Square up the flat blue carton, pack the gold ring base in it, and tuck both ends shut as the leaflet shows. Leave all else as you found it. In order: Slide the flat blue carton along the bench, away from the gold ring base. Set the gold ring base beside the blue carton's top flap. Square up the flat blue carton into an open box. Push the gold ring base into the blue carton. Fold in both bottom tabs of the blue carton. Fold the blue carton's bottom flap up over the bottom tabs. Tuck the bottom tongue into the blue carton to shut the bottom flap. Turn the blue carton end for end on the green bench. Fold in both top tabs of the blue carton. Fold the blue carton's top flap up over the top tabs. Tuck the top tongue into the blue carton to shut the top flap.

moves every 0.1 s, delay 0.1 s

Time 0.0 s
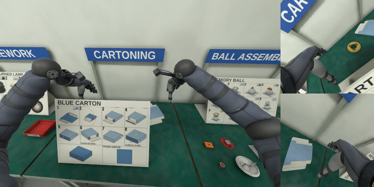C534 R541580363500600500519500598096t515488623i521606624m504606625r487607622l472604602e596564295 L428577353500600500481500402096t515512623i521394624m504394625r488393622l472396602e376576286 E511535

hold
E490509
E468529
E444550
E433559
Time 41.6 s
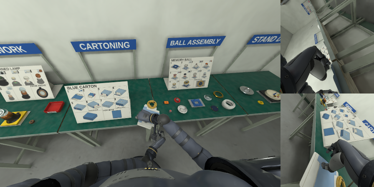C549 R499667328486593533407476528023t515520624i515573625m507543574r490540566l478539559e583629250 L530678312491513599401505491000t521456580i517452625m506457575r490460566l478461560e441632248 E494550

R501515500 L497503522
R500509500 L498500519
L499495512
L500492504
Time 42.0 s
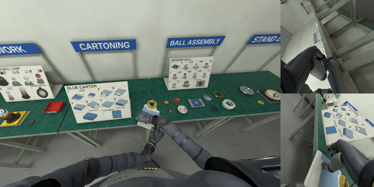C549 R499672328486593533407476528022t514521624i515573625m507543574r490540566l478539559e582629250 L529678321491513599401505491000t521456580i517452625m506457575r490460566l478461560e442631253 E494550

L499490501e494499502
Rt503499501 L498489500e493499502
L497489501
L496489502i500501500
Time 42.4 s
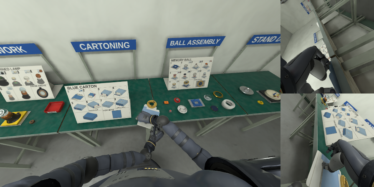C549 R499671329486593534407476528021t513522624i515573625m507543574r490540566l478539559e582629250 L528675321491513599401504491000t521456580i517451625m506457575r490460566l478461560e439631254 E494550

Rt504497501 L494490503
L492492504
R500509501t504494502 L490494505i500503499
Rt504493502 L490495505
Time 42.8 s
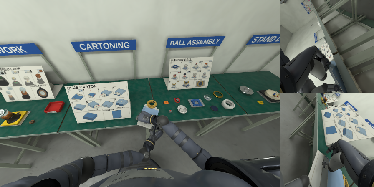C549 R499672329486593533407476528020t515523624i515573625m507543574r490540566l478539559e582629250 L525671322491513599401505491000t521456580i517453624m506457575r490460566l478461560e435631253 E494550

R503503498500500500500t503494501 L494498502
R507504498501501500500t503494501
R509504498501503500500t503493501 Li500499500
R509504498501506499500t503492501
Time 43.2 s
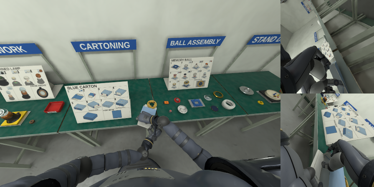C549 R501672328487593535407476529020t516524624i515573625m507543574r490540566l478539559e583629249 L524670322491513599401505491000t521456580i517453624m506457575r490460566l478461560e433631254 E494550

R508504498501508499500t502490501 L500500500
R508504499501509499500 L500500499
Rt501489501i499499500 L504500497
R504504499t501489501 L508500492
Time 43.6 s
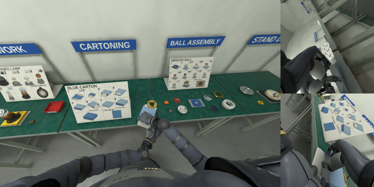C549 R504672328491592538411476538020t516523624i515573625m507543574r490540566l478539559e581630243 L524670322491513599401505490000t521456580i518454624m506457575r490460566l478461560e434631254 E494550

Rt501488501 L509500480
R502503499 L507500471i500498501
R501500497i500501500 L504500478
R500494496t500499501i500496500 L501500492
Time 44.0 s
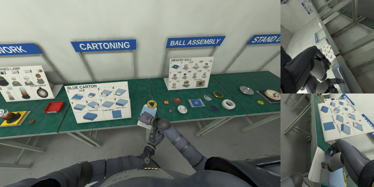C549 R504672328492592538411477538026t515518625i515573625m507543574r490540566l478539559e580630241 L527670313491513599401505491000t521456580i518453624m506457575r490460566l478461560e435632248 E494550

R499483497t501515497i502487497m500500499r500500499l501500499
R500472501t501532491i503475492m500500497r500500497l501500498 L500500500
R506465512t503537486i505469487m500500497l501500497e501500512 L498500496
R512465525499500499500t499497501i499505502m499500501r500500501l500500501 L496500491
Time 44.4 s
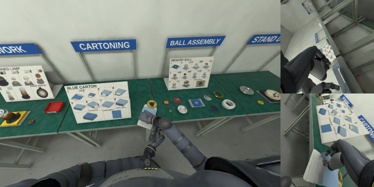C549 R505661329492592537411477538000t517542619i517551619m507543571r490540564l479539557e581630242 L527670312491513599401505491000t521456580i518452624m506457575r490460566l478461560e434632248 E494550

R517475537497499497500t498484505i497517506 L494500486499506500500
R521488546496498496500i498516505m500500502 L491500484499513500500
R523497550496498497500m500500501 L486500487499517500500
R523500550496499497500 L483500491499518499500
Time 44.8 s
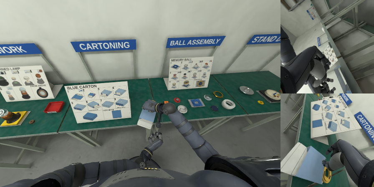C549 R512655344495594533409482538013t515527624i515567625m506543574r490540566l479539559e583628256 L524670306503514599400504503000t521456580i518452624m506457575r490460566l478461560e428631248 E494550

R523502549496499496500e499487541 L481500498498518499500
R523504548496498496500e495487540 L480500505498518500500
R522507548496498496500 L480500510499518500500
R521511547497498496500 L481500511499518500500
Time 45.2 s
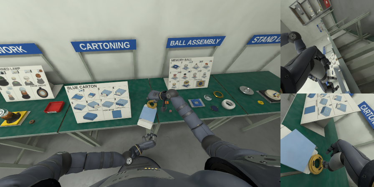C549 R522656365499596527407489536015t515525624i515568625m506543574r490540566l479539559e583622275 L517670306530516594404505529000t521456580i518452624m506457575r490460566l478461560e412624257 E494550

R516516539497498496500 L483500510498517500500
R512520529497499496500 L486500509498517500500
R507519518496499496500 L489500507498518500500
R504516511497498497500 L491500506498517500500
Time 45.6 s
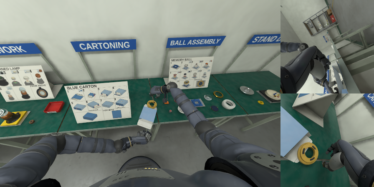C550 R529663380505597522406497534015t515525624i515568625m506543574r490540566l479539559e579615289 L511670309553518583415506553000t521456580i518452624m506457575r490460566l478461560e404611273 E494550

R502509506498499498500 L495500504499510500500
hold
hold
L501500499500500500500
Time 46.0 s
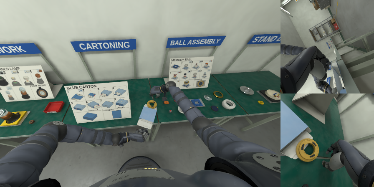C549 R529666382507598519406500533015t515525624i515568625m506543574r490540566l479539559e575613294 L510670310563519576422507563000t521456580i518452624m506457575r490460566l478461560e405604283 E494550

hold
R500502500 L500500500
R500511500
R500519498
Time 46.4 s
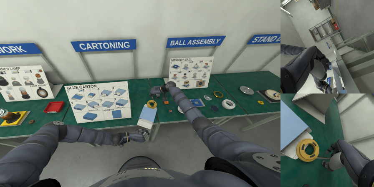C550 R530668382507598519406500533015t515525624i515568625m506543574r490540566l479539559e575614293 L510670310563519575422507563000t521456580i518452624m506457575r490460566l478461560e405604283 E494550

R499517496
R497510494
R496505490499500501500
R495502486496500501500
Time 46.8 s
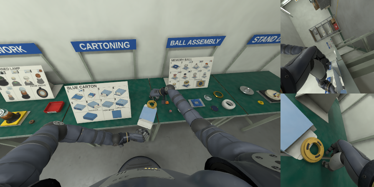C550 R528673380506598519406500533015t515525624i515568625m506543574r490540566l479539559e574615292 L510670310563519575422507563000t521456580i518452624m506457575r490460566l478461560e405604283 E494550

R492500481491500503500
R489499477487500505500
R488499475486500505500
R489499475485500505500
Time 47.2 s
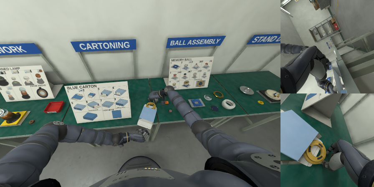C549 R525673371502600505406500533016t515525624i515568625m506543574r490540566l479539559e574616290 L510670310563519575422507563000t521456580i518452624m506457575r490460566l478461560e405604283 E494550

R490500474485500505500
R491500475486500505500
R493500479491500503500
R496498487t500495500i499505500
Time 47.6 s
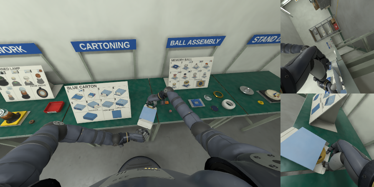C549 R520673359495599484406500533016t515525624i515568625m506543574r490540566l479539559e574618288 L510670310563519575422507563000t521456580i518452624m506457575r490460566l478461560e405604283 E494550

R499494496t500487500i499513500
R501489503t500479500i500520500
R502483504500502500500t500475500i500524500
R502478501501505499500t501477499i501521499
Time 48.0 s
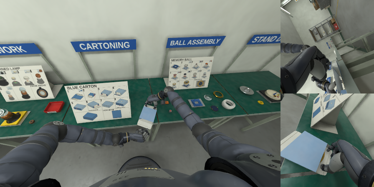C549 R520670358495599484406500534041t515509624i515586626m506543574r490540566l479539559e575618288 L510670310563519575422507563000t521456580i518452624m506457575r490460566l478461560e405604283 E494550

R501476496501509498500t500483498i500515498
R500477490502513497500i500508498
R499481485502514497500
R498486480502514497500t500499500
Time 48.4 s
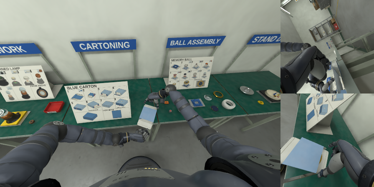C549 R520660356496599487412502548071t515488623i515605624m506543574r490540566l479539559e579619284 L510670310563519575422507563000t521456580i518452624m506457575r490460566l478461560e405604283 E494550

R498490478502514497500
R497494476502514496500
R497497476501514496500
R496501476501514497500
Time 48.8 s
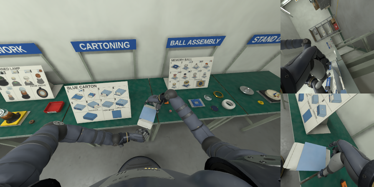C549 R519656345499600491426505567072t515488623i515605623m506543574r490540566l479539559e583623271 L510670310563519575422507563000t521456580i518452624m506457575r490460566l478461560e405604283 E494550

R495505479502514497500
R495507484502514496500
R495506489502514496500
R496505492502513497500
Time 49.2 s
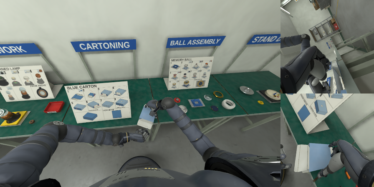C549 R518658339501600494440506580072t515488623i515605623m506543574r490540566l479539559e582627264 L510670310563519575422507563000t521456580i518452624m506457575r490460566l478461560e405604284 E494550

R498503496501509498500
hold
R500500500500500500500
hold
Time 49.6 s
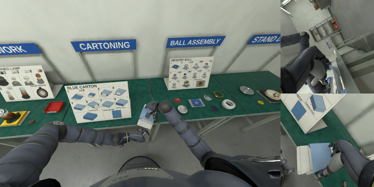C549 R517659337503600495449506586072t515488623i515605623m506543574r490540566l479539559e578629260 L510670310563519575422507563000t521456580i518452624m506457575r490460566l478461560e405604284 E494550

hold
hold
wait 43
R503504500504498502500
R506507499508496505500 L502500501
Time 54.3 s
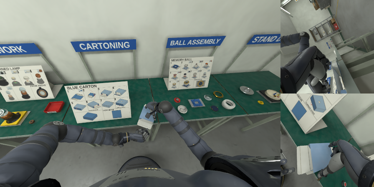C549 R517659337503600495449506586072t515488623i515605623m506543574r490540566l479539559e578629260 L510670310563519575422507563000t521456580i518452624m506457575r490460566l478461560e405604283 E494550

R508509498510496506500 L514501508
R507509499509496506500 L526503514
R504511500506498504500 L528503511
R500513501 L522502506
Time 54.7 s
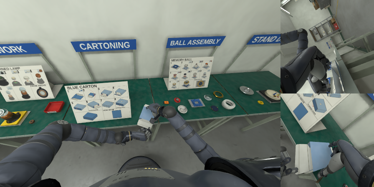C549 R520663337495600508444490582072t515488623i515605623m506543574r490540566l479539559e585627251 L517671314563519575423507563000t521456580i518452624m506457575r490460566l478461560e413606286 E494550

R497513500500500500500 L514502507
R496511500 L506502511
R496507501 L497501511
R497504501 L490501509
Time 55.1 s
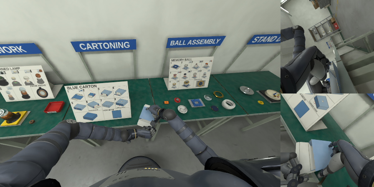C549 R519668338494599509444489582072t515488623i515606623m506543574r490540566l479539559e584628251 L522672318563519576422507563000t521456580i518452624m506457575r490460566l478461560e417606288 E494550

R498503501 L488501508
L490500508
Ri500497501 L494500510i499500500
L498500511
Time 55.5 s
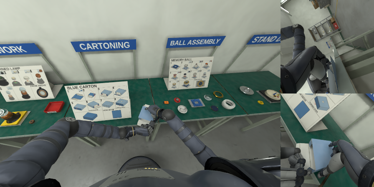C549 R518668338493599510444488582073t515488623i515608623m506543574r490540566l479539559e584628251 L518672320563519575423507563000t521456580i518452625m506457575r490460566l478461560e416604289 E494550

Ri500496501 L502500511
L503500511
Ri500494502 L503500509i500503499
Ri500493502 L502500506500500500500
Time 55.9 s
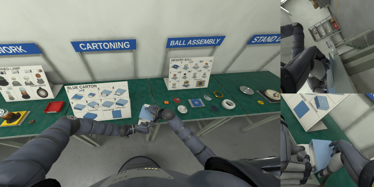C549 R518668338493599510444488582073t515488623i515608622m506543574r490540566l479539559e583628251 L518672325563519575423507563000t521456580i517449625m506457575r490460566l478461560e418603291 E494550

Ri501491503 L501500503i500504499
Ri501489503 L499500501i501505498
Ri501488504 L492500496
Ri501487504 L482500491
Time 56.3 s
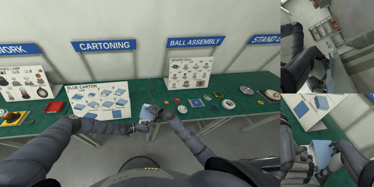C549 R518668338493599510444488582072t515488623i515606623m506543574r490540566l479539559e583628251 L518672325563519575423507563000t521456580i517453624m506457575r490460566l478461560e417603291 E494550

Ri502486504 L467500489
L455499493i499496501
Rt501501501 L451499504
Rt501502501 L456499514
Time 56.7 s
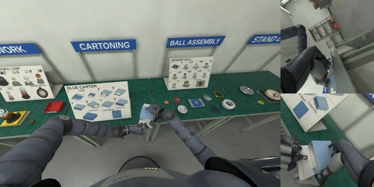C549 R518668339493599511444487582071t514486622i515602625m506543574r490540566l479539559e584628251 L506672322563519575422507563000t521456580i518455623m506457575r490460566l478461560e408600289 E494550

L477500517i500498501
Rt502503501 L499501515
Rt502504501 L510501511
R501504497 L510500508
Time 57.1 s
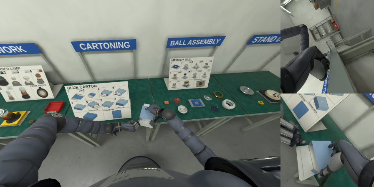C549 R518668339493599511444487582072t515486622i515602625m506543574r490540566l479539559e584628251 L495672327563519575423507563000t521456580i518453624m506457575r490460566l478461560e405596290 E494550

R502504497 L507500506
R503504496t501503501 L503500504
R504504496 L501500502
R504504496
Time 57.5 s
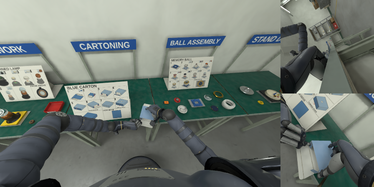C549 R519668338493599511444487582070t515487623i515602625m506543574r490540566l479539559e585628250 L498672330563519575423507563000t521456580i518453624m506457575r490460566l478461560e408597291 E494550

R503502497495499497500t501503501 Li499500500
R502500498491498494500
R502499499489498493500t501502500 Li500499500
R502499499489499493500t500499500
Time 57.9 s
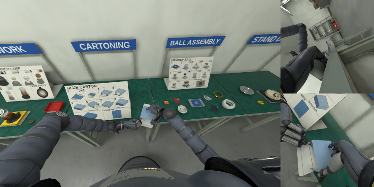C549 R520667338496600506443493582068t516490623i516602625m506543574r490540566l479539559e585628253 L498672330563519575423507563000t521456580i517452624m506457575r490460566l478461560e408597292 E494550

R499499499488504492500t499498499
R496499498487509491500 L500500499i499498501
R494502496489513494500t499499500 L501500491
R494504495494516497500i500490502 L502501482
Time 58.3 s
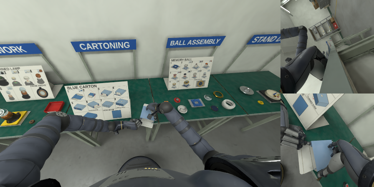C549 R519664338505599490450511586068t515489623i516600625m506543574r490540566l479539559e577629262 L498672330563519575423507563000t521456580i517453624m506457575r490460566l478461560e407597291 E494550

R494506494496518498500 L506502476503500499500i500499500
R494506494496518498500i500492501 L509503474506500498500
R493506494496518498500e481504496 L508506473505500498500
R494506495496517498500e488502501 L505507476i500498501
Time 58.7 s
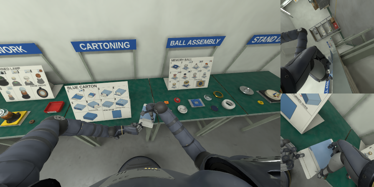C549 R515664337502599487473513595068t515488623i516599625m506543574r490540566l479539559e570631259 L501673320563514576423505563000t521456580i518454624m506457575r490460566l478461560e406602286 E494550

R497506496497511498500e494501503 L502505485i500498501
Re498500502
Ri500493502
hold
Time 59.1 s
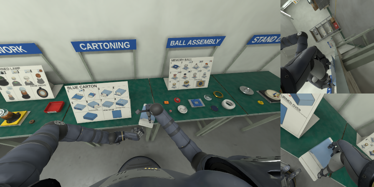C549 R514664336501599487485513598068t515488623i516598625m506543574r490540566l479539559e569631259 L502674314563513576423505563000t521456580i518453624m506457575r490460566l478461560e406603284 E494550

hold
hold
R501507498i500496501
Ri500497500
hold
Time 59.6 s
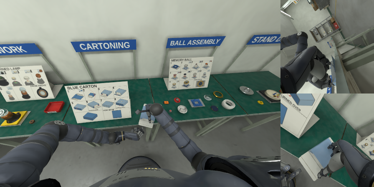C549 R514664336501599487485513598067t515488623i515596626m506543574r490540566l479539559e568631259 L502674314563513576423505563000t521456580i518452624m506457575r490460566l478461560e406603284 E494550

Ri500499500
hold
Ri501498500
Ri501498500
hold
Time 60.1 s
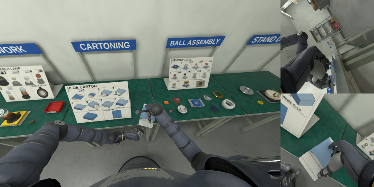C549 R513664336501599487485513598067t515488623i515597625m506543574r490540566l479539559e568631259 L502674314563513576423505563000t521456580i518452624m506457575r490460566l478461560e406603284 E494550

Ri501498501
Ri501497501 L500501501
hold
hold
L500500501
Ri501497501
Ri501496501
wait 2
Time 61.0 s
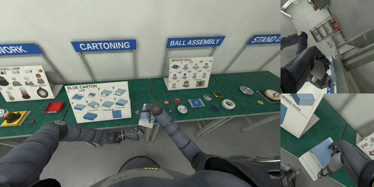C549 R514664336501599487485513598067t515488623i515597626m506543574r490540566l479539559e568631259 L502674314563513576423505563000t521456580i518452624m506457575r490460566l478461560e406603285 E494550

hold
Ri501497501
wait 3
Ri501498500
hold
Ri501499500
hold
hold
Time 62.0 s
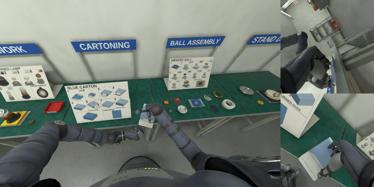C549 R514664336502599487485513598067t515488623i516597626m506543574r490540566l479539559e568631259 L502674314563513576423505563000t521456580i518452624m506457575r490460566l478461560e406603285 E494550

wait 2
Ri500498501
hold
Ri501497501
Ri501498500
Ri501499500
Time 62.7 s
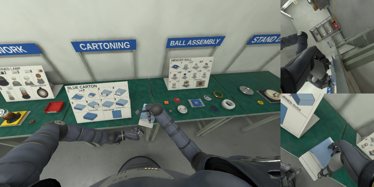C549 R514664336502599487485513598067t515488623i515597626m506543574r490540566l479539559e568631259 L502674314563513576423505563000t521456580i518452624m506457575r490460566l478461560e406603285 E494550

hold
hold
Ri501499500
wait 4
Ri500498501
Ri500497501
Ri501497501
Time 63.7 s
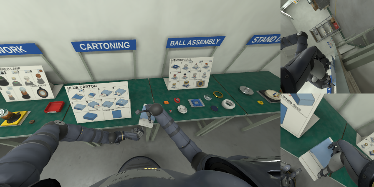C549 R514664336501599487485513598067t515488623i515597626m506543574r490540566l479539559e568631259 L502674314563513576423505563000t521456580i518452624m506457575r490460566l478461560e406603285 E494550

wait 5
Ri501498500
hold
hold
hold
hold
Ri500497501
Ri500496501
hold
Ri501495501
